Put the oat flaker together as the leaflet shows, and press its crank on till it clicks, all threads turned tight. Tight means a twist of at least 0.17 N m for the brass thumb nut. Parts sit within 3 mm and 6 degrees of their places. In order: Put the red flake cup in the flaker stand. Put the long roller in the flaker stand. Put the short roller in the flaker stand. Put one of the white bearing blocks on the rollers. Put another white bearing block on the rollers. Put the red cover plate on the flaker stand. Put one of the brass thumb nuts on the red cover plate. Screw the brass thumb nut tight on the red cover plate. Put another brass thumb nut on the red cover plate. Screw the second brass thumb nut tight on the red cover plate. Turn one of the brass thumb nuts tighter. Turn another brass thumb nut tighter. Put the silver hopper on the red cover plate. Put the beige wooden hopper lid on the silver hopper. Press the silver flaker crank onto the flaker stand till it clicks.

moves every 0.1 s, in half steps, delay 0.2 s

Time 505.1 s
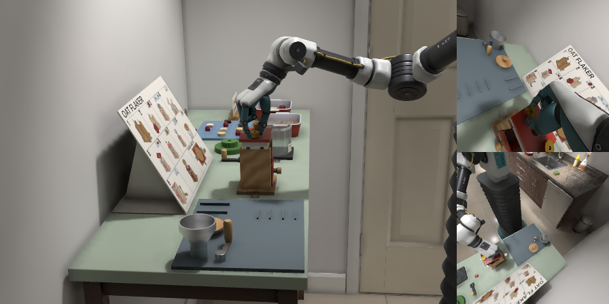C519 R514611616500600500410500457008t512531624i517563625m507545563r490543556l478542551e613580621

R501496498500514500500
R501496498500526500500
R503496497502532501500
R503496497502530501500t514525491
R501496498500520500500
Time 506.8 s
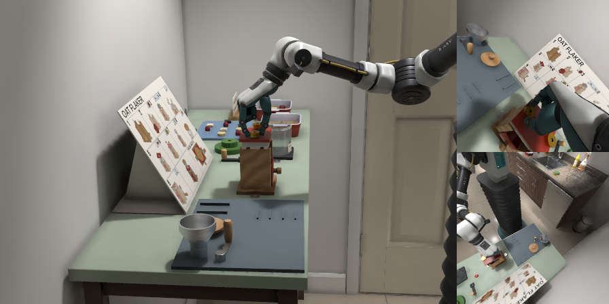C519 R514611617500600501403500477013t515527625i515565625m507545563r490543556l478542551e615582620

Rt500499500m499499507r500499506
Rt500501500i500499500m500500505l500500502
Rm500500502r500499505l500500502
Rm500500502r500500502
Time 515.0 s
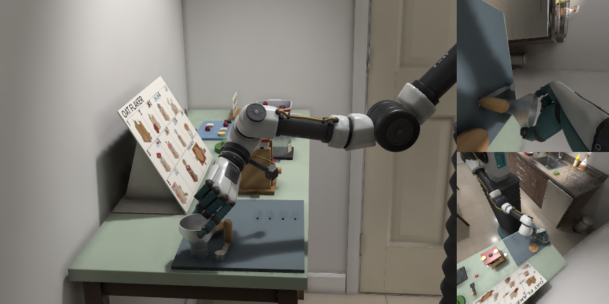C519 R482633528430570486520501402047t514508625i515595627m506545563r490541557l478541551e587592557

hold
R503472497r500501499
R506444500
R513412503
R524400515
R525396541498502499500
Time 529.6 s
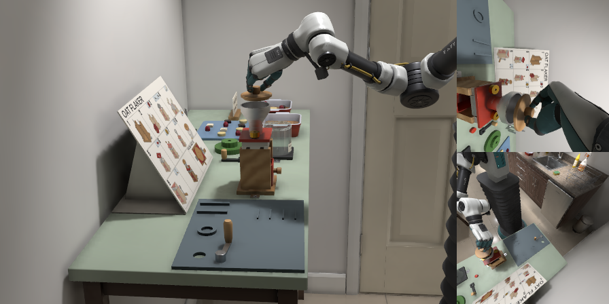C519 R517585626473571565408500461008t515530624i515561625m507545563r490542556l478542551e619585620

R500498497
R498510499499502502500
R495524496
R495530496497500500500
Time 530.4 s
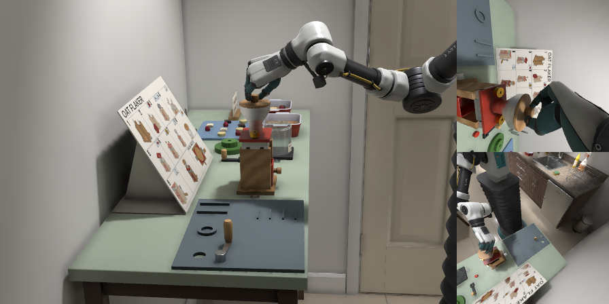C519 R516590625473572564408499462008t515530624i515561625m507545563r490542556l478542551e621588618

hold
R501498496
R500498494t501511497i502488497r500501500
Rt500504499i500496499
Rt500499500i500501500r500499500
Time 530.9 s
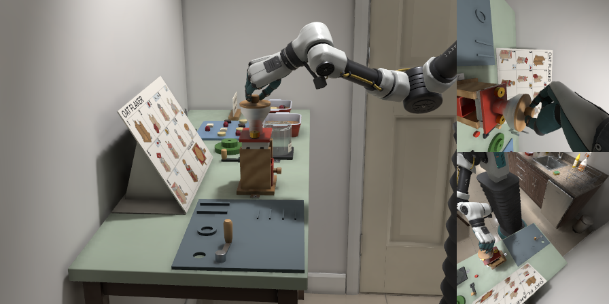C519 R516590625473572564408499462008t515531624i515562625m507545563r490542556l478542551e621588618

Rt500497500i500503500r500499500
Rt501495500i500505500
Rt501495500i500506500m500498503r500499504l500499503
Rt500497500m500499504
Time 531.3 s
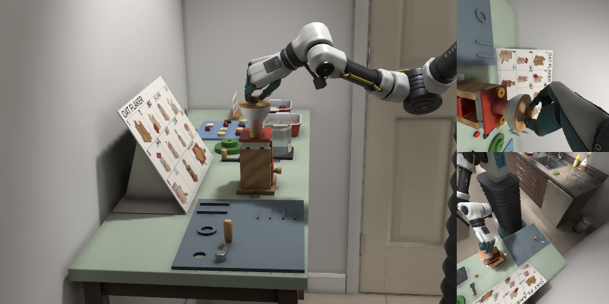C519 R516591625473572564408499462012t515528624i515564626m507545563r490542556l478542551e620588617

Rm500498508r500499507l501498506
Rm500500506l500499503
Rm500500503r500500504
Rm499500502l500500502
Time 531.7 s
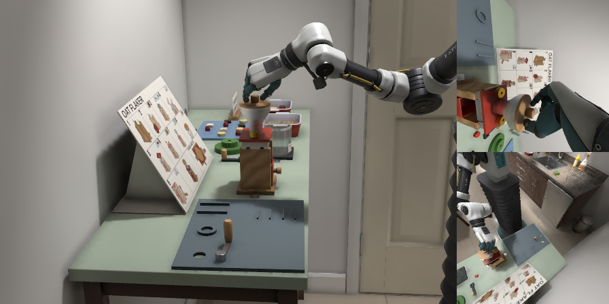C519 R516591625473572564408499462017t515524624i515569626m507543570r490540562l479540556e620588617

Rm499500502r500500502
Rm500500502
Rm500501502l501500502
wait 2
R501498496
hold
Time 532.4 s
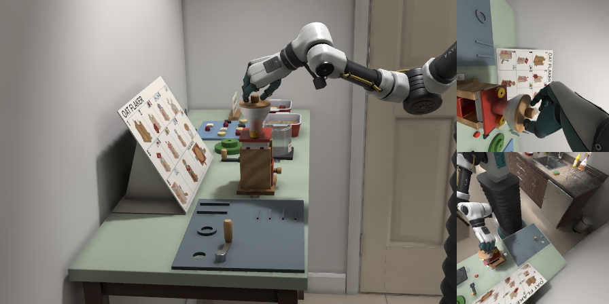C519 R516591625473572564408499462018t515524624i515570626m506544574r490540566l479539559e620588617

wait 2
R500476497
R501456496
R504434490
R505430486
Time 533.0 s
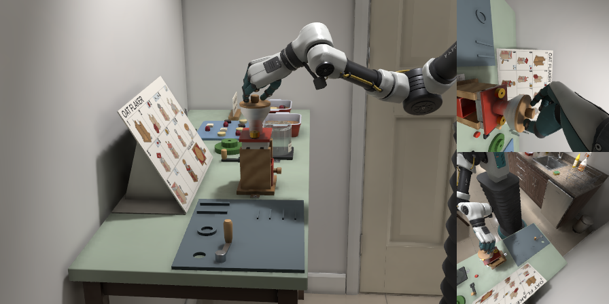C519 R516590625473572564408500462018t515524624i515570626m506544574r490540566l479539560e620588617

R506434484
R505450486
R504470490
hold
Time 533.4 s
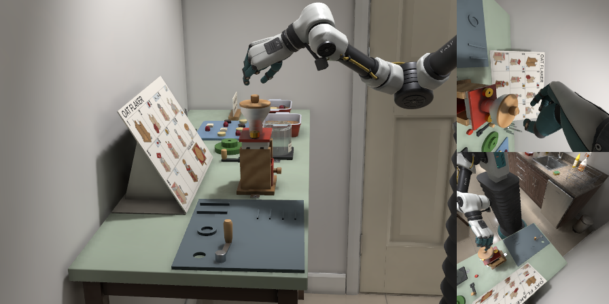C519 R516576623473572564408499462018t515524624i515570626m506544574r490540566l479539560e614584618

hold
hold
B500500503
B499498513
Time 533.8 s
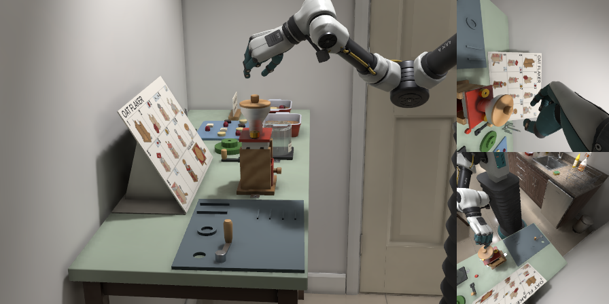C519 R517574622473572564408499462018t515524624i515570626m506544574r490540566l479539560e613584618

B497496528
B495493542
B494491555
B494489564
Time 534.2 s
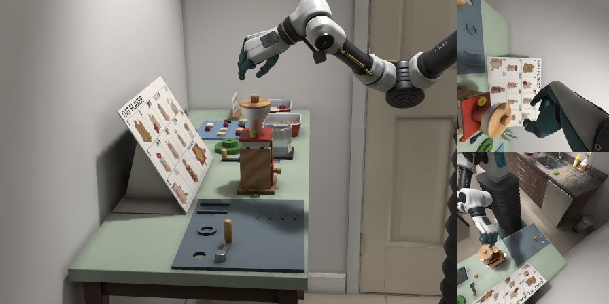C519 R510574613468572562411499455018t515524624i515570626m506544574r490540566l479539560e607584617

B494488571
B493488574
B493488574
B493488572
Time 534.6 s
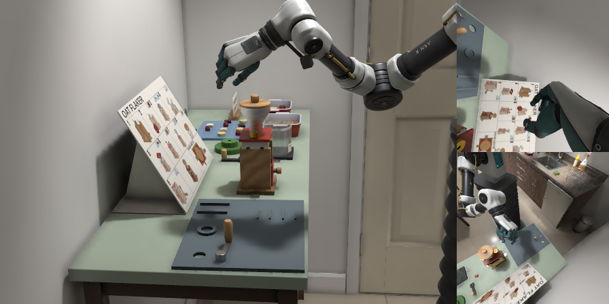C519 R495574589457572554422499438018t515524624i515570626m506544574r490540566l479539560e589584611

B494489567
B495491556
B496493545
B497495532
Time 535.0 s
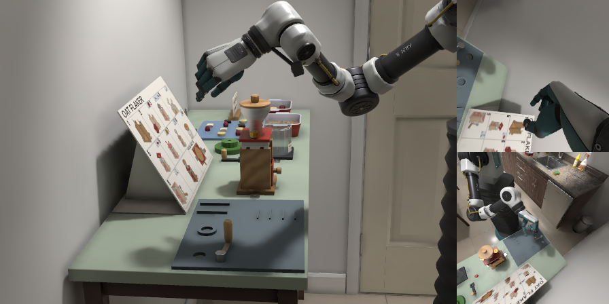C519 R487574564447572546434499425018t515524624i515570626m506544574r490540566l479539560e577584603

B498497518
hold
hold
hold
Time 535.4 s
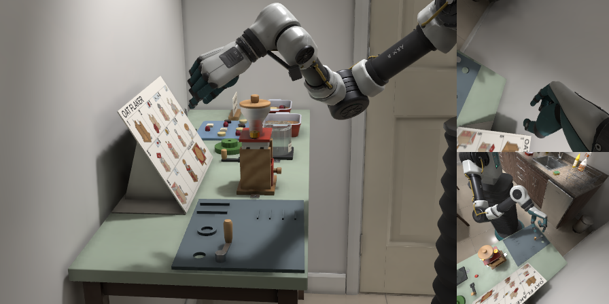C519 R484574552444572541440500420018t515524624i515570626m506544574r490540566l479539560e569584598

hold
hold
R504510490498508499500t500498500i500503500
R504526480496518499500
R505544467494528498500t500498500
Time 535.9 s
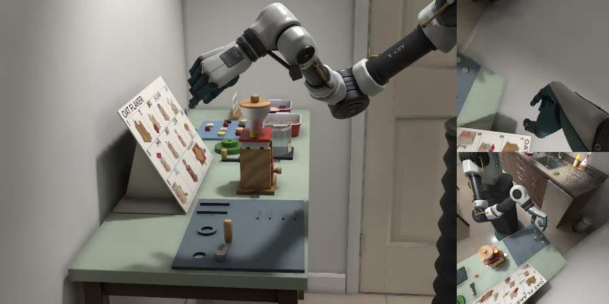C519 R484574552444572542440499420018t515524624i515570626m506544574r490540566l479539560e570585596

R507552461494534498500
R507558458494536498500
R509560460494538498500
R507562461494538498500
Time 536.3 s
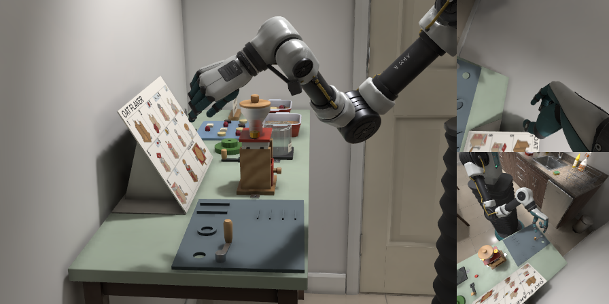C519 R485582548453574547428498431022t515522624i515573626m506544574r490540566l479539560e573595578

R509560463493538499500
R509558463493538499500
R507558461491538498500
R507558461493536496500
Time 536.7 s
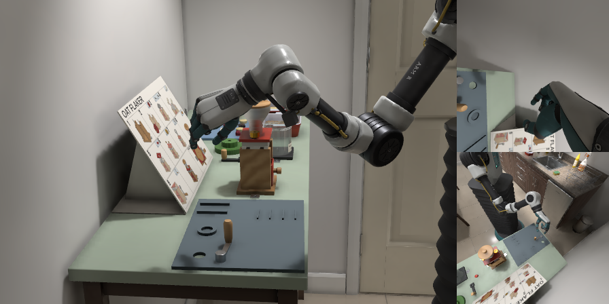C519 R487597540469578554411496455022t515522624i515573626m506544574r490540566l479539560e581602555

R509560463493536496500
R508560464493538499500
R508560464493538499500
R508560464491538498500
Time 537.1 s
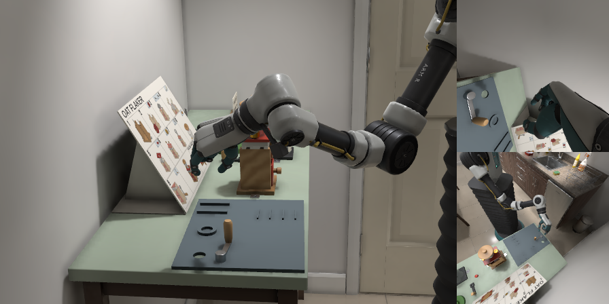C519 R489609532485581556402497479022t515522624i515573626m506544574r490540566l479539560e583601543

R508558464493536496500
R508556467493536496500
R508554467491534498500
R507544474493528499500
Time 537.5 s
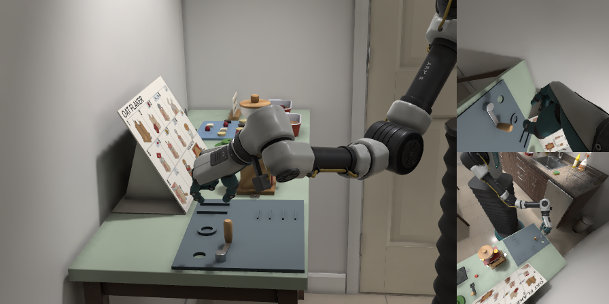C519 R490622525501584554400498504022t515522624i515573626m506544574r490540566l479539560e582596535

R506532481496520499500
R505514491497512500500
R504502495
hold
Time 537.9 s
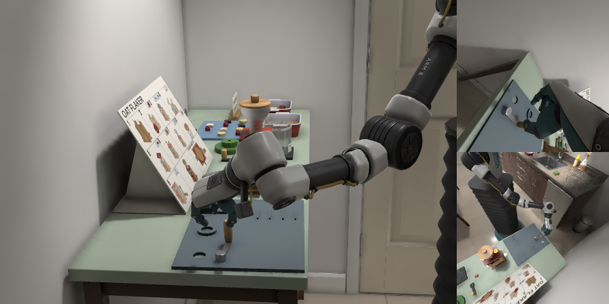C519 R491630520511586550402500521022t515522624i515573626m506544574r490540566l479539560e579593531

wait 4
R502496501
hold
hold
hold
R505522504
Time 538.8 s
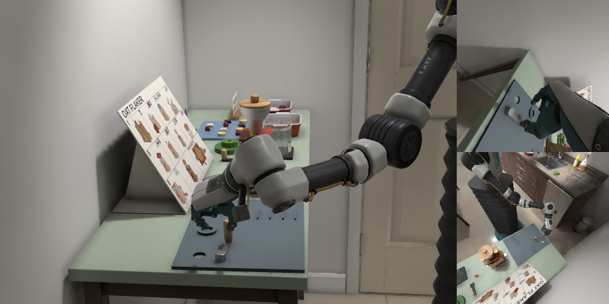C519 R491631520511586549403500523022t515522624i515573626m506544574r490540566l479539560e579592530

R506546505501500498500
R508564507
R505560504
R505552504
R503538503
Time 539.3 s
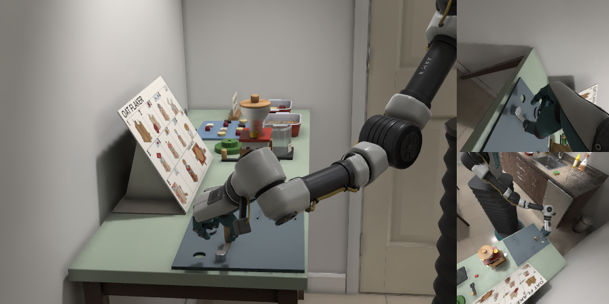C519 R492640521512586549403501523022t515522624i515573626m506544574r490540566l479539560e579593531

R503518500
R501504498
hold
Rt500505500i499494500
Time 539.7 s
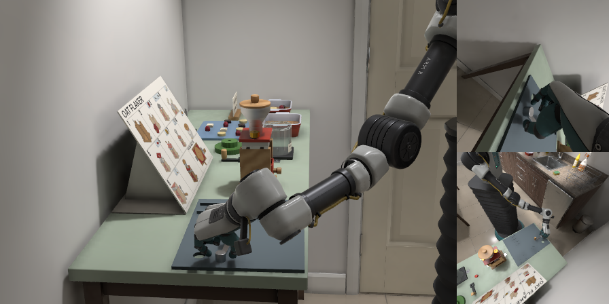C519 R492647521512586549403501523022t515522624i515573626m506544574r490540566l479539560e579593531

hold
Ri500494500
Rt500504500i500493499
Ri501493500
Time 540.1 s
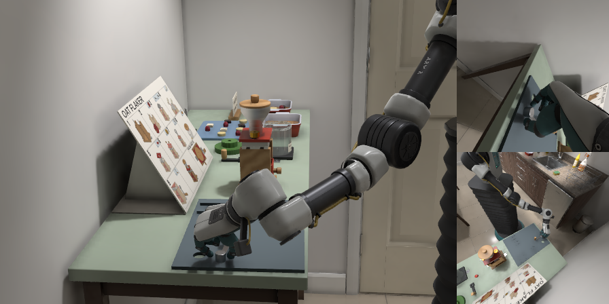C519 R492647521512586549403501523014t515526624i515567626m506544574r490540566l479539560e579593531

Rt500503500
Rt500499500i500499500
Rt501506499i501494498m500500499r500500499l500500499
Rt501512497i501489496m500500497r500500497l500500497
